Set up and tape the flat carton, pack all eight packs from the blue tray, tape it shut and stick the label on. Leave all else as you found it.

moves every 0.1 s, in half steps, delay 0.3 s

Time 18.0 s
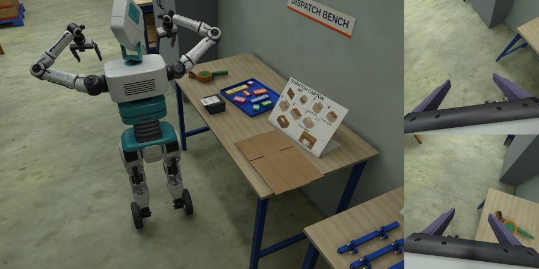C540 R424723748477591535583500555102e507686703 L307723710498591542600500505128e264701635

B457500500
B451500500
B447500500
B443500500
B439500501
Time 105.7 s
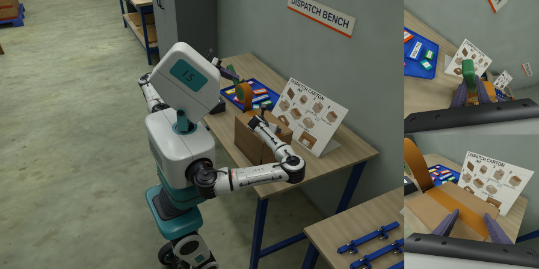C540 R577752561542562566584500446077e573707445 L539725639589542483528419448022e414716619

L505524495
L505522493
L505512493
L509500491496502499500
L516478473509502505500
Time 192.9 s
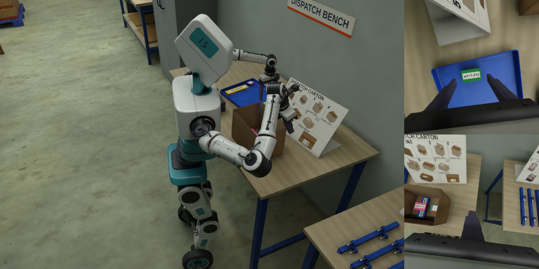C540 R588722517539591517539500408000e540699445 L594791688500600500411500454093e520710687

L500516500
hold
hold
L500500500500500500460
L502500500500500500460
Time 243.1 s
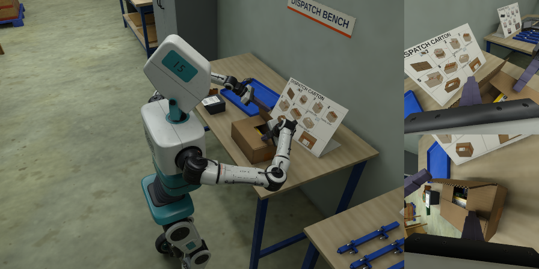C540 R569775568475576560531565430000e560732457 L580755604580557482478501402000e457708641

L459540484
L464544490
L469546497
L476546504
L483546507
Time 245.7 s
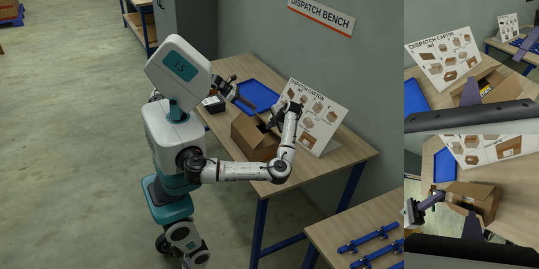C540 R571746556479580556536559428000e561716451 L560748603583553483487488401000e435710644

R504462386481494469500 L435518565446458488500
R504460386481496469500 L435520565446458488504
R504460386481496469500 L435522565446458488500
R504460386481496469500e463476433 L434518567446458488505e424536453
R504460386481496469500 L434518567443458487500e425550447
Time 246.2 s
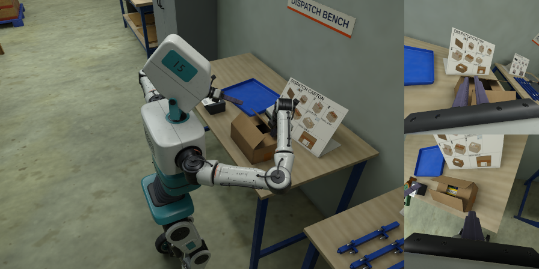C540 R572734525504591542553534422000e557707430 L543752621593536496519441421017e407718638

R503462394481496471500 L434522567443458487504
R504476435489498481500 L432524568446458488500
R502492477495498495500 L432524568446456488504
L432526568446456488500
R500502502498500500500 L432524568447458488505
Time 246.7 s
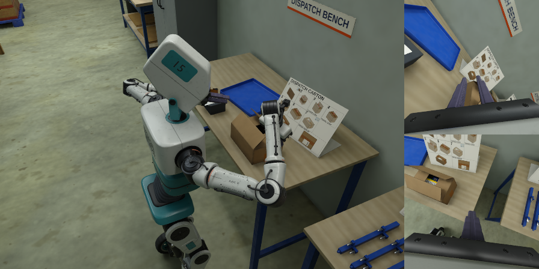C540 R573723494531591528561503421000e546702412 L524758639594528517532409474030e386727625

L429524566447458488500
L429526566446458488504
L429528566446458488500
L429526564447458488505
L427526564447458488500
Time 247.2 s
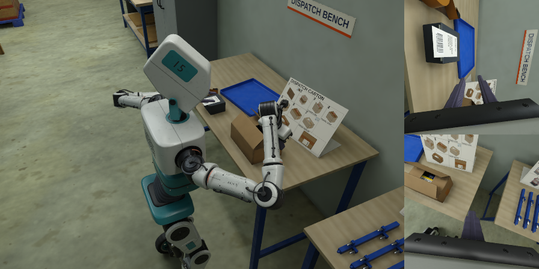C540 R573722492533591526562500421000e545702411 L505764657586533539519408535039e375736610

L427528564446458488504
L427530562446456488500
L428528560447456488504
L428526560447458488500
L430528560447458488505
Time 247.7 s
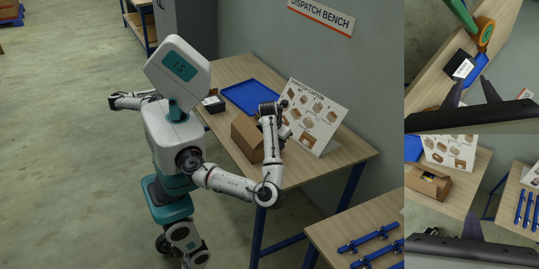C540 R573722492533591526562500421000e545702411 L485772675572548550486439578052e371735605

L430528558446458490500e511496520
L433526553450460490500
L461516533470476493500
L487504510492492499500
hold
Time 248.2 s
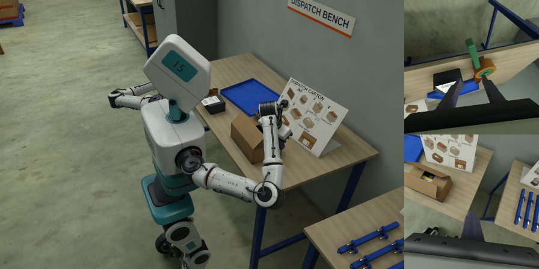C540 R573722492533591526562500421000e545702411 L465780692558566547447487584061e372733607

hold
L516534512
L530566522500498500500
L527566520
L518554513e520508521
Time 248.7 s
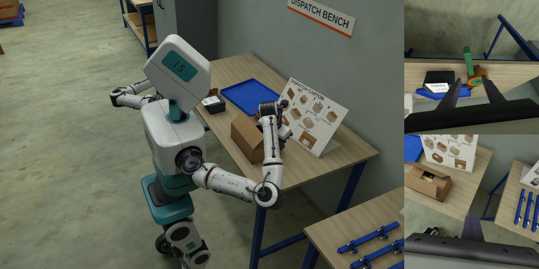C540 R573722492533591526562500421000e545702411 L460782696555571544438500578061e373732609

L513548508e517512516
L511544508
L505528507
L500510502
hold
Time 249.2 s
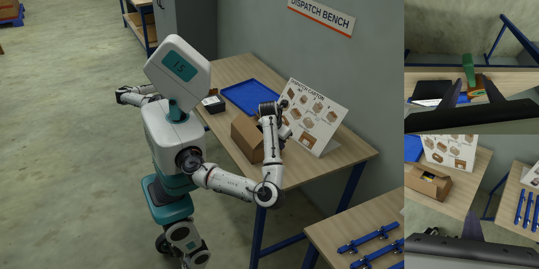C540 R573722492533591526562500421000e545702411 L466798700555571544437500578061e379733617

L500500500500500500460
L500500500500500500460
L500498500500500500460
L500498500
hold
L500502500500500500460
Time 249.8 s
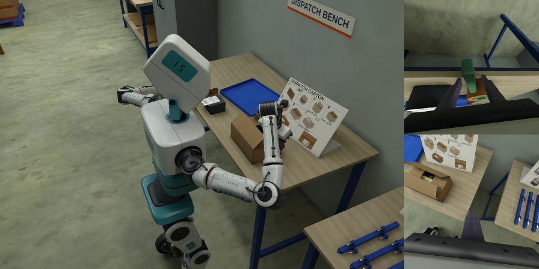C540 R573722492533591526562500421000e545702411 L467801701555571544437500578061e380734618

L500500500500500500478
hold
hold
hold
hold
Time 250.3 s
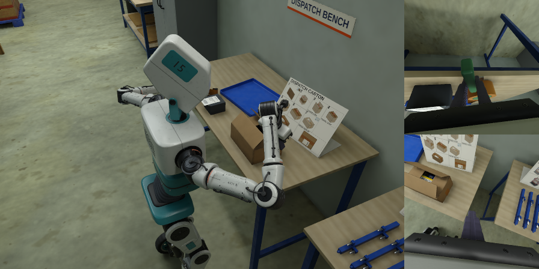C540 R573722492533591526562500421000e545702411 L467801701555571544437500578022e380734618

hold
L502456500e493502491
L504410497502502502500e491524481
L516384487508508501500e495540479
L524384472514512502500e497534482
L536386460521518505500e496514490
L543390451523522506500e498498498
L546394446523526506500e501490506
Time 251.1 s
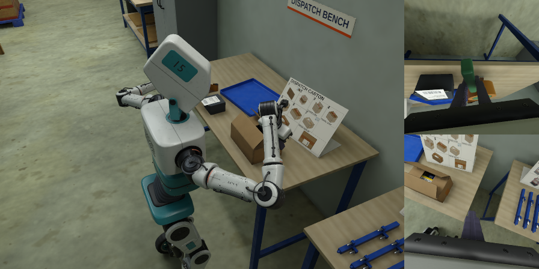C540 R573722492533591526562500421000e545702411 L468787699554572543439498579022e379737615

L546394446525526506500e506486511
L548394444525524506500e511482519
L548390444525524506500e518482525
L548392444523526506500e525478532
L546392446523526506500e532476537
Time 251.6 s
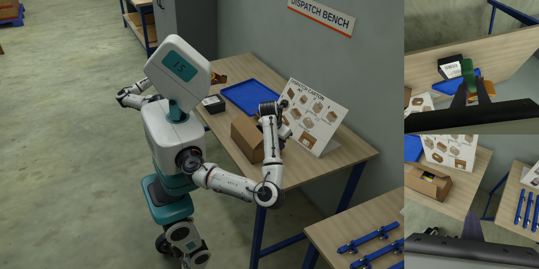C540 R573722492533591526562500421000e545702411 L478758686557569545457478588022e380736617

L546394444523524506500e541472542
L546394444523524506500e550466545
L546400442525526506500
R497502507502498500500 L547408442525526506500
R487516549511494490500 L549420440526526508500
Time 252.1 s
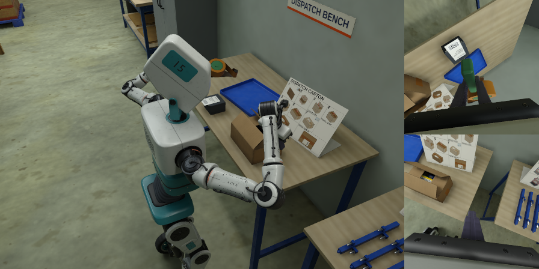C540 R573722492533591526562500421000e545702411 L490730671561566545481457588022e389729627

R476532593519490481500 L552432433526528510500
R471540614523486478500 L561446424530532509500
R470540616525486478500e523514531 L567458414534538511500
R468538616527486478500e527516540 L572476406537540514500
R468538616527484478500e530524552 L575490401537542514500
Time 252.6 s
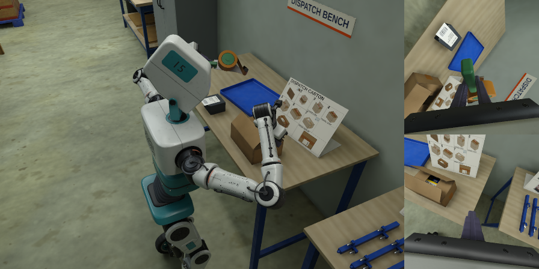C540 R571726502539586534565501424000e547703413 L503708654565563543509437577022e405715638

R468538616527484478500 L579498398535542515500e572448505
R466536615527486478500 L577498399532540513500e579444498
R466536615527486478500 L573494401532536511500e582446493
R466534615525486478519 L570498406530534511500e585452487
R471532614523488480500 L570498408528534512500e586454478
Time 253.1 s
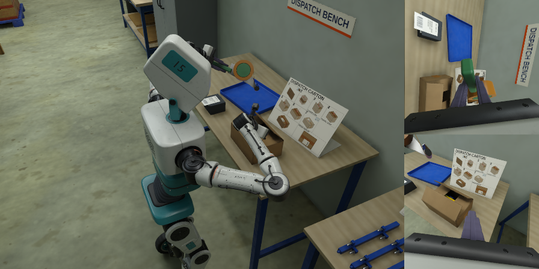C540 R562737534549566557575502434000e556709427 L524702628570560537545421542022e425701641

R483526612520490485540 L570496406526534510500e586456470
R493520610516494487540 L571496402528534510500e589456462
R501518607515498490540 L571498402528534510500e588460454
R509516606513500492540 L572498404528534510500e585466446
R515514607509500493540 L572496404528534512500e581470439
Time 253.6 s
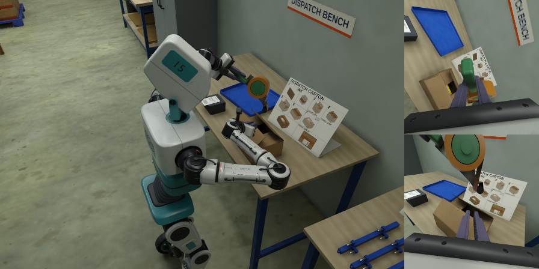C540 R555746566552543574582500443023e561723453 L544702601573561531564423500022e451686636

R521512606507500495540 L571496402528534512500e576472433
R522510598508498497527 L572496404526534510500e572476428
R514506561504498497500 L567498410526532510500e564484429
R505502519 L562502415526532510500e556492432
L556512420526534510500e549498436
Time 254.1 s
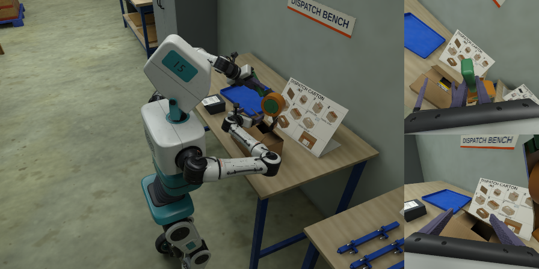C540 R558750596554531578582500443120e557730477 L564703574573564525567439458022e475675619

L552524431530536511500e542504443
L537556454537542514500e533518468
L518580475537546518500e525526492
L505558491524530512500e511520504
L500518500507510503500e501506506
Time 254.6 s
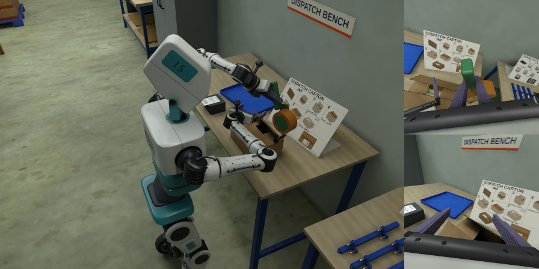C540 R560751603554529579583500444128e556731482 L581706551571567520555465424022e491673599

hold
hold
hold
hold
R502536498500502500488
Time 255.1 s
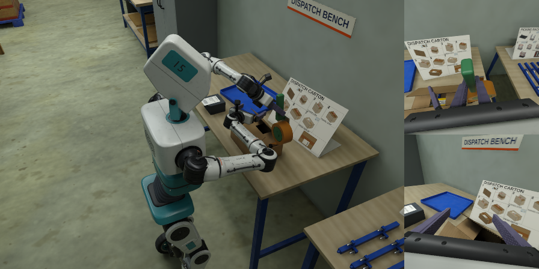C540 R560751603554529579583500444128e556731482 L583718547569570517538485409022e495677598

R501572496500504500474 L500502498
R498578498 L501536496502502500500
R493572497500500500469e489538498 L499568492506504501500
R493572497e491530495 L499572496507502503500
R498558498 L498558500503500504500
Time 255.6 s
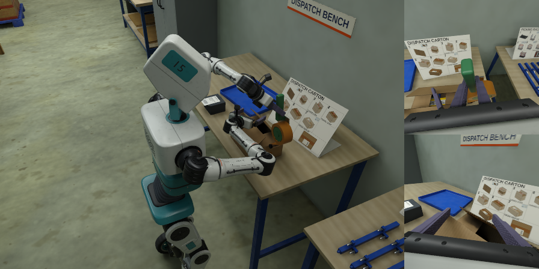C540 R560759603556528578581500442127e554736482 L584719547569570517538485409022e495677598

R500552498 L498552502502500502500
R502550500 L499550504502500502500
R502536500 L500530502
hold
R501532496
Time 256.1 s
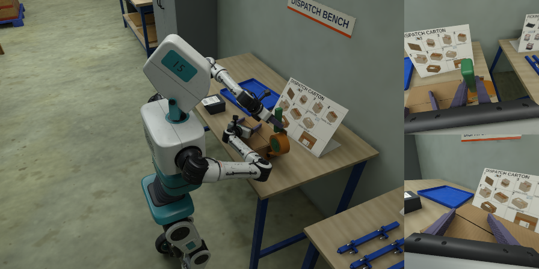C540 R559773603555527579582500443096e551745481 L583737546568570520537490408022e499683597

L500498502500500500500
L501498504
L497498521500494500500
L494498537498490500500e488492514
L490498540
L489498532500498500500
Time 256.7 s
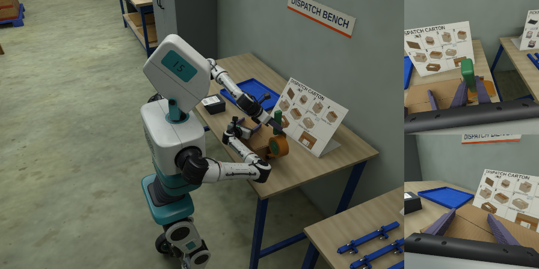C540 R559773603555525579582500443096e551747481 L583740546568571521537491408022e500685597

L494502523
hold
hold
hold
L498488511
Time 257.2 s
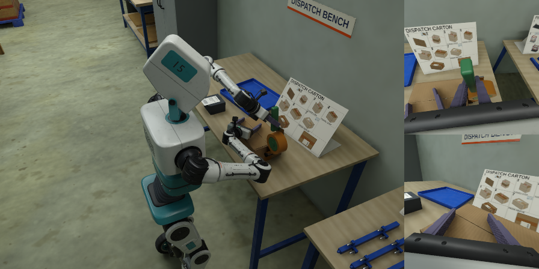C540 R559773603555525580582500443096e551747481 L581739553568570521541487410022e496685603

L498474511
L498468511
L500468510
L500468510
L498468511506498501500
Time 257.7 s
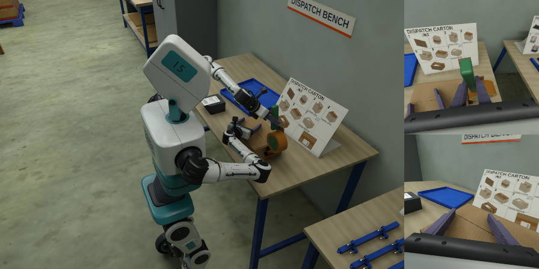C540 R559773603555525580582500443096e551747481 L581737554568571521541488410023e495684603

L495474517502498500500
L494480523496500499500e481490519
L492482528491500497500
L492482526491498495500
L492490524491500495500
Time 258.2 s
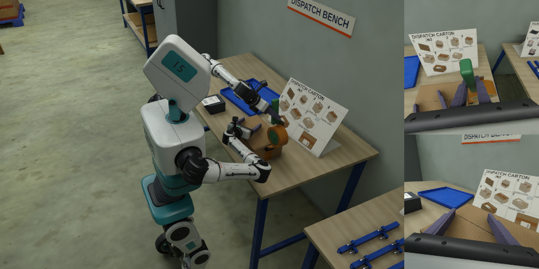C540 R559773603555525580582500443096e551747481 L580729554568570521541486410023e493681604

L492498524491500495500
L492500526491500495500
L492502524491500497500
L492502524491500497500
L492502526491500497500
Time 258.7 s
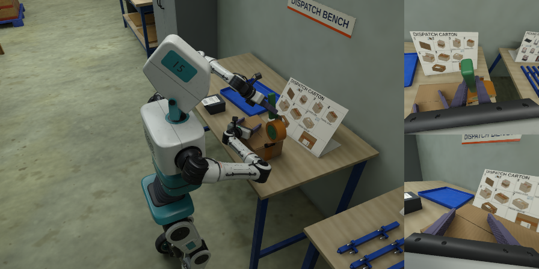C540 R559773603555525580582500443096e551747481 L577725560572568514540475412022e487682614

L489504532491500497500
L486508537491500497500
L486512539491498497500e463514532
L486514539493498497500
L486514539493500497500
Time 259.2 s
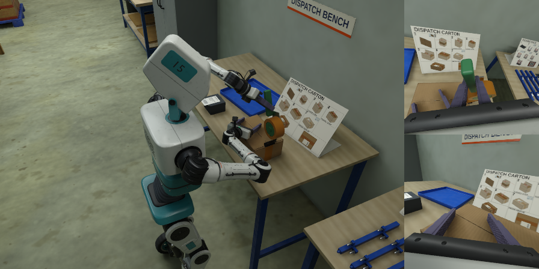C540 R559773603555525580582500443096e551747481 L575725567575566506539464415022e480687623

L486516539492500499500
L486516539492500499500
R503528495 L488516536491500497500
R503504495e507480503 L488516538493500497500
R504478497e511468504 L488514536494500499500
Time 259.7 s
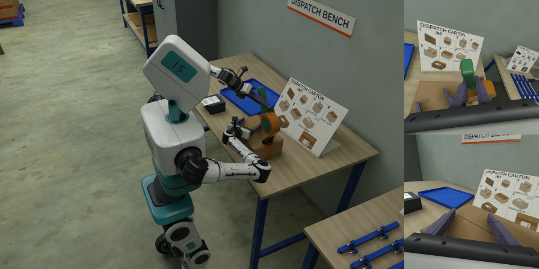C540 R559773603555525580582500443096e551747481 L570726577578562499537453420022e468693633

R504464501e511470502 L491512522498500500500
R495466497496498503490
R457482474489490506500
R418494454481482511480e517472477 L500508502503500504500
R400498445480480513500e517466479 L491510520500500502500
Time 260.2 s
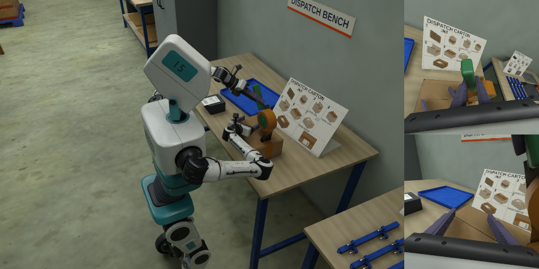C540 R559769603555529578582500443096e553743481 L566728585581558493534444425022e456700639

R408500444480482511500e515468481 L482512537498500498500
R458502438481492511500e515472469 L479514546496500499500
R509502432483506511500e516476459 L481514546496500499500
R535504426485512508500e515478451 L481514544496500499500
R539504425485514508500e512480449 L479514546496500499500
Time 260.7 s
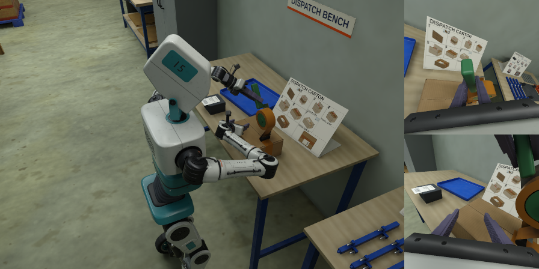C540 R539767591540545580589500455076e556735476 L564729589582557492534441426022e451702641

R539502427485514508500e509478452 L479514546496500501500
R540504433487512508500e506478450 L481514546496500501500
R548504456489510506500 L481514546498500498500
R554504481492508503500 L479512548498498498500
R560506509 L479512548496498499500
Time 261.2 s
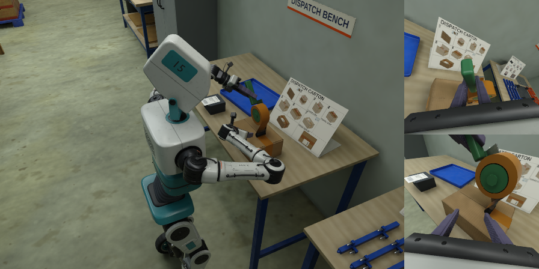C540 R546767571542559569585500447076e560729463 L559731602584553487531434432022e436708643

R567506528498502500500 L481512548496500499500
R570506535 L481512548498500498500
R564506534e501494508 L479512548498500500500
R540516520 L479512546498500500500
R511526506 L479512546498498500500
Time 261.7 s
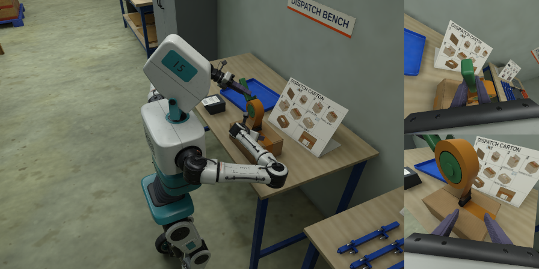C540 R561769568544564563582500442076e561726457 L553734614585549483529428437022e423713643

R498538500 L479512546498498500500
R500538500 L479510546498500498500
R500528500 L481510548500500498500
L481512548498498500500
L481512548498498500500
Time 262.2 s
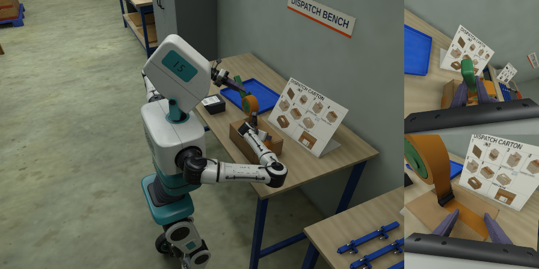C540 R570774573545564563582500442076e561728458 L547736626587546480527423442022e414715641

L482512550498500498500
L483512549498500498500
L483512547498498500500
L481512548498498498500
L483512545498500498500
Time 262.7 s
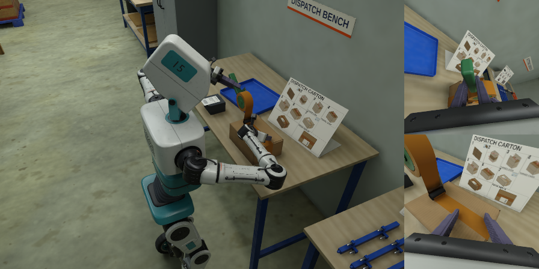C540 R570774573545562564582500443076e560730458 L541738639588542477524419446022e409716639

L490508528
L500504510
hold
hold
L490506514502496502500
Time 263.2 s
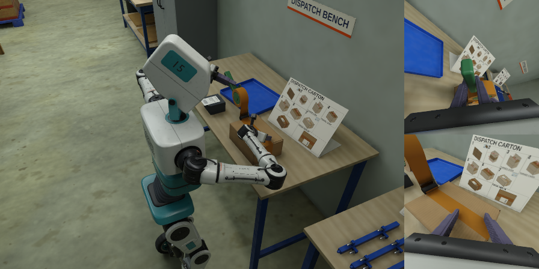C540 R570774573545562564582500443076e560730458 L536740650589538475522416450022e407717638

L479508524
L481514523502498502500
L494512513
L502512502
L507508493
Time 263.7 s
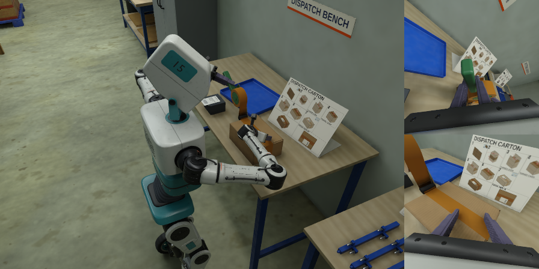C540 R570774573545561564582500443076e560730458 L533741652589540478524417449022e405717637

L510504484
L511502478
L510500484
L506498489491500497500
L507496491
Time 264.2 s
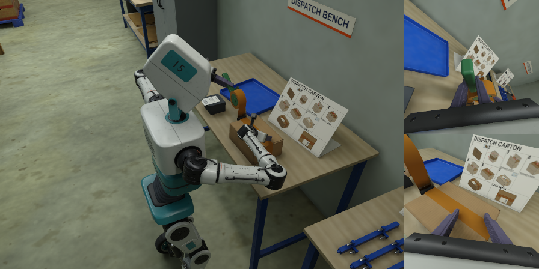C540 R570774573545562564582500443076e560730458 L533745652589540479525418449022e404717637

hold
L507498491
L505508491
L505518491
L505522493
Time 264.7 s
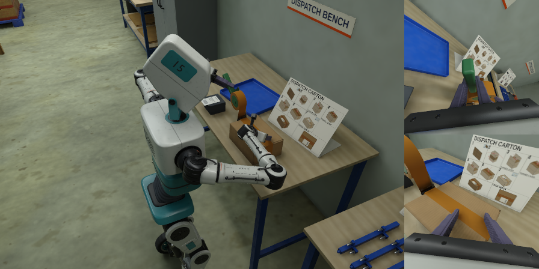C540 R570774573545562564582500443076e560730458 L534745651589541480526419448023e404717637

L505524493
L507522491
L507522491
L505524491
L505522491
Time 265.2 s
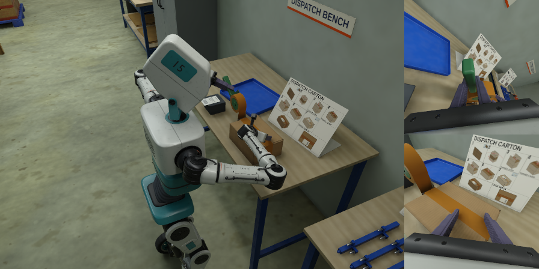C540 R570774573545562564582500443076e560730458 L534750651589541480526419448023e404717637

L505512491
L506500487494502499500
L514478472507504505500
L523460454520504511500
L526454449524502512500
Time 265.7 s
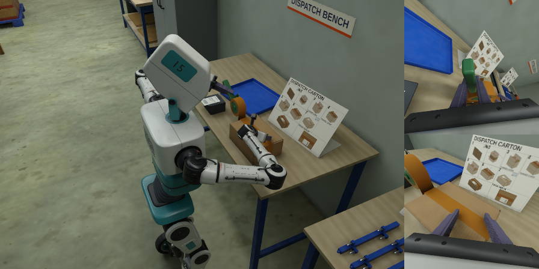C540 R570774573545562564582500443076e560730458 L534756651589541480526419448023e405717638

L526458447524502512500
L526462449524502512500
L527466451522502511500
L513478478511502504500
L496486513495504497500
